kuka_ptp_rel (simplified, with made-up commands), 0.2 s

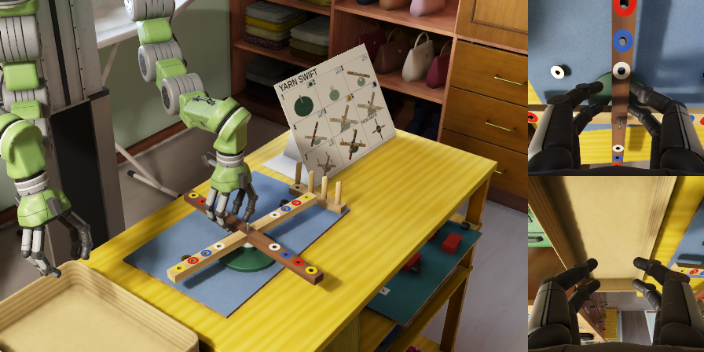R joints 32 -7 76 56 139 139 6, 527 -414 168, 34 2 -94, -7 100 0, 50, tips 18 -33 146, 18 33 147, -18 33 147, -18 -33 147. L joints -23 24 45 40 54 -140 -18, 582 -13 86, 1 0 -100, 8 100 0, 36, tips 19 26 146, 18 -26 146, -18 -27 147, -18 26 147. Torso joints 707. Base. Camera 1481 -918 987, -56 64 -53, 75 67 1

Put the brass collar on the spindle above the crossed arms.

R: PTP_REL {A1 0.02, A2 0.03, A3 -0.14, A4 0.03, A5 0.09, A6 -0.12, A7 0.06}
R: GRIP(49.9)
L: PTP_REL {A1 -3.23, A2 3.57, A3 -1.77, A4 -1.88, A5 -0.13, A6 0.12, A7 3.13}
